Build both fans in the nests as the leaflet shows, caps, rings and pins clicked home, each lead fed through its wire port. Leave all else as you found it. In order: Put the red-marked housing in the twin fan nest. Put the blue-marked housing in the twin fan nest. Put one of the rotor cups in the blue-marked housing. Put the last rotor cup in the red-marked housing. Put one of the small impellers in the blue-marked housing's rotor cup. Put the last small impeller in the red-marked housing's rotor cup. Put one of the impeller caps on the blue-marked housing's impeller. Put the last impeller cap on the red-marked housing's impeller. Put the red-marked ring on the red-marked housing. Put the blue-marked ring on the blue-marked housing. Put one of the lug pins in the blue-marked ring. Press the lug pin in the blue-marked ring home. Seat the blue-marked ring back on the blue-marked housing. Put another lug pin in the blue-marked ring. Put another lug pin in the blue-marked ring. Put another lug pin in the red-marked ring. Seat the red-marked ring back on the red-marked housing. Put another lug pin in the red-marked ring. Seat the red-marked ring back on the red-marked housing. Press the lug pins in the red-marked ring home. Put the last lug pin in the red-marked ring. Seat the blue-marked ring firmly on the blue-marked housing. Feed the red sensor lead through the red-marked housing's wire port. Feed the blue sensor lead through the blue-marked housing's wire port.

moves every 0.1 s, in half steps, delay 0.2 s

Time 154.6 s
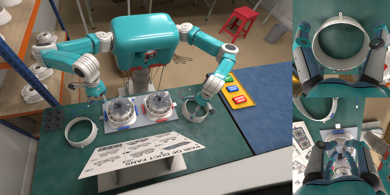C557 R454647338500600500561500579029t500479623i521500623m500521623r479500623e397617376 L586680351500600500447500415126t500586615i585500615m500415615r415500616e624633412

hold
hold
hold
Lt500495503i495500503m500505503r505500503
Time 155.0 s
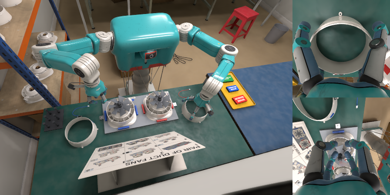C557 R454647338500600500561500579029t500479623i521500623m500521623r479500623e397617376 L586683351500600500447500415126t500586615i585500615m500415615r415500616e624634412

hold
Lt500495503i495500503m500505503r505500503
Lt500497503i496500503m500504503r504500503
Lt500497502i497500503r504500503
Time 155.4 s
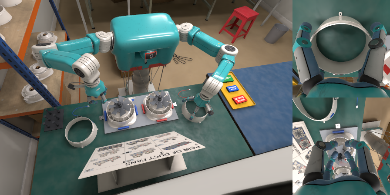C557 R454647338500600500561500579029t500479623i521500623m500521623r479500623e397617376 L586683351500600500447500415126t500582617i582500617m500418617r418500617e624634412

Lt500497502i496500502m500504502r504500502
Lt500495502m500505503r506500503
Li499500500m500505503r501500500
Lt500498501i493500503m500505502r507500503
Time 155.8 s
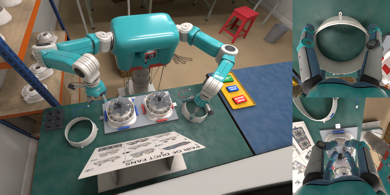C557 R454647338500600500561500579029t500479623i521500623m500521623r479500623e397617376 L586683351500600500447500415126t500578620i580500620m500421620r421500620e624634412

Lt500489504i478500507m500520506r521500506
Lt500479506i463500508m500535507r536500507
Lt500475506i461500507m500537506r539500506
L501488502
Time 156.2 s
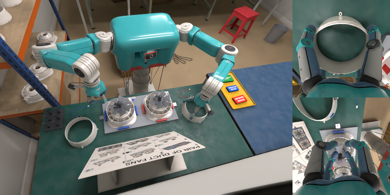C557 R454647338500600500561500579029t500479623i521500623m500521623r479500623e397617376 L586683351500600500447500415126t500576621i576500621m500425621r425500621e624634412

L501468502r538500506
L498444501
L497426503
L484418503500502500500
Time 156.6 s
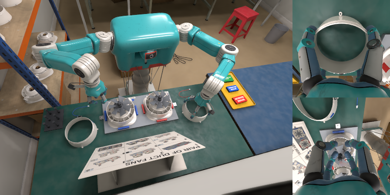C557 R454647338500600500561500579029t500479623i521500623m500521623r479500623e397617376 L586680351500600500447500415126t500575621i575500621m500426622r426500621e624633412

L464420503500508500500
L444422504500516500500
L429428504500526500500e452454482
L421436505500534500500e445446483
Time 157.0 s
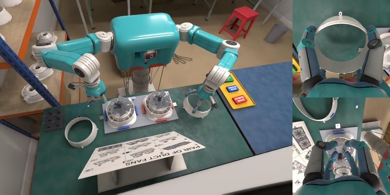C557 R454647338500600500561500579029t500479623i521500623m500521623r479500623e397617376 L583664351500600500445500416126t500575621i575500621m500426622r426500621e620625411

L417444506500536500500e442456483
L414452506500536500500e438460484
L413460504500536500500t500476506i461501507m500535506r538501506e436464488
L410464504500538500500i461501507r538501506e430470487
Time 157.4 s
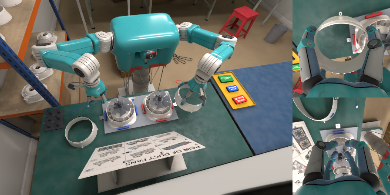C557 R454647338500600500561500579029t500479623i521500623m500521623r479500623e397617376 L566650352500600500427500432126t500575621i575500621m500426622r426500621e609614407

L407474506500538500500i461501507r538501506e428484484
L410484506498536501500i461501506r538501506
L411494505498534501500i461502506r538502506
L429506504499528498500i461502506r538502506
